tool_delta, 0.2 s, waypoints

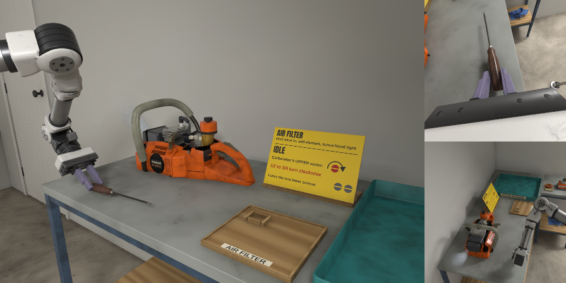R -368 329 833, 62 66 -41, -55 0 -83, 25. Base. Camera 364, -1 24 97, 100 4 0

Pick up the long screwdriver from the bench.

R535499526523500479488
